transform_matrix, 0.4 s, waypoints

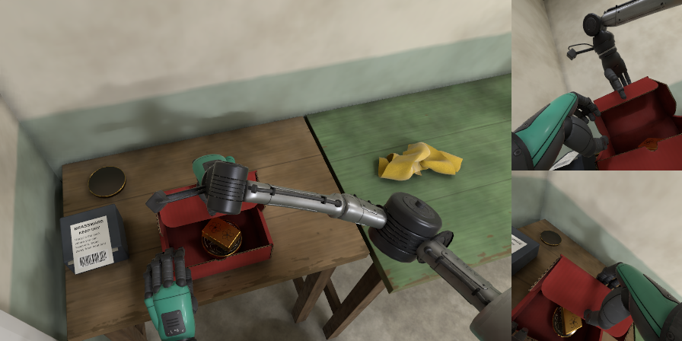R 646 -76 190, 2 -1 -100, 91 -42 3, 50, tips 15 14 124, 21 79 126, 4 79 125, -12 80 121, -27 82 109. L 583 38 142, 73 -53 -42, -45 8 -89, 38, tips 15 -20 124, 21 -74 125, 4 -72 125, -12 -73 122, -28 -75 109. Base. Camera 307 136 851, 40 -40 -82, -67 -75 4
right matrix: 0.421 0.907 0.024 0.646 0.907 -0.421 -0.012 -0.076 -0.001 0.026 -1.000 0.190; gripper: 0.050; thumb: 0.015 0.014 0.124; index: 0.021 0.079 0.126; middle: 0.004 0.079 0.125; ring: -0.012 0.080 0.121; little: -0.027 0.082 0.109
left matrix: -0.510 -0.448 0.734 0.583 -0.842 0.083 -0.534 0.038 0.178 -0.890 -0.419 0.142; gripper: 0.038; thumb: 0.015 -0.020 0.124; index: 0.021 -0.074 0.125; middle: 0.004 -0.072 0.125; ring: -0.012 -0.073 0.122; little: -0.028 -0.075 0.109
base: 0.000 0.000 0.000

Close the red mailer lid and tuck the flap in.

right matrix: 0.428 0.890 0.159 0.617 0.904 -0.422 -0.075 -0.063 0.000 0.176 -0.984 0.154; gripper: 0.039; thumb: 0.016 0.016 0.124; middle: 0.003 0.079 0.125; ring: -0.012 0.079 0.121
left matrix: -0.435 -0.453 0.778 0.640 -0.898 0.152 -0.414 0.123 0.069 -0.878 -0.473 0.117; gripper: 0.027; thumb: 0.015 -0.029 0.123; index: 0.021 -0.068 0.125; middle: 0.004 -0.070 0.125; ring: -0.013 -0.070 0.122; little: -0.027 -0.072 0.109
